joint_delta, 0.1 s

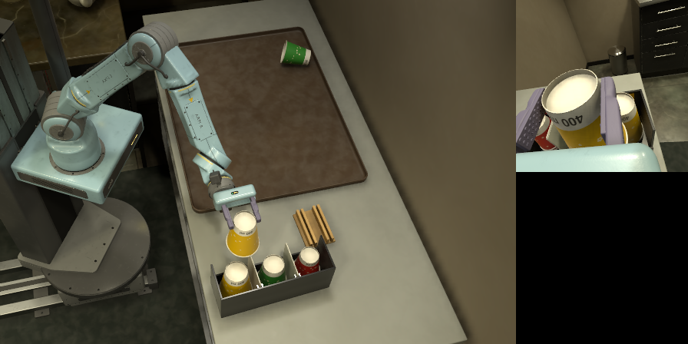R joints -17 38 -31 115 -141 65 -31, 626 -209 1087, 57 -82 -2, -82 -57 -1, 58. Torso joints 525. Base. Camera 831 -904 2335, -12 56 -82, 96 29 5

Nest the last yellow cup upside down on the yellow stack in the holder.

R503507493492489506500499 B500500500
